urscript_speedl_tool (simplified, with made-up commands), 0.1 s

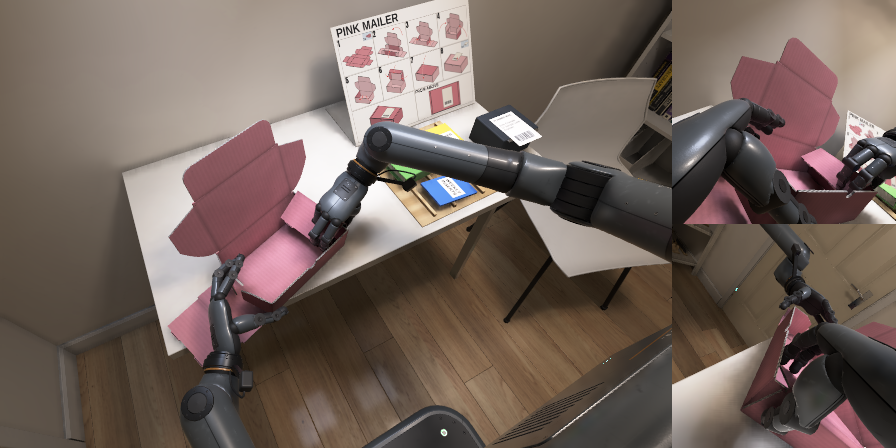R -10 666 455, -24 97 -6, -64 -20 -74, 57, tips 17 10 124, 27 85 125, 6 84 125, -13 40 66. L -148 641 319, 57 24 78, 69 38 -62, 96, tips 17 18 119, 29 -109 122, 6 -112 122, -19 -112 118. Base. Camera 1501, 0 81 59, 100 0 0

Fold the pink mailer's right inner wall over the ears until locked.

right: speedl(in_tool([-0.030, 0.002, -0.009, -0.32, -0.07, 0.00]), a=5)
right: rq_move(106)
right: set_thumb([0.005, -0.013, 0.000])
right: set_index([-0.001, 0.013, 0.003])
right: set_middle([0.000, 0.000, 0.000])
right: set_ring([0.000, 0.000, 0.000])
left: speedl(in_tool([0.000, 0.000, 0.000, 0.00, 0.00, 0.00]), a=5)
left: rq_move(0)
left: set_thumb([0.000, 0.000, 0.000])
left: set_index([0.000, 0.000, 0.000])
left: set_middle([0.000, 0.000, 0.000])
left: set_ring([0.000, 0.000, 0.000])
set_base([0.000, 0.000, 0.00])
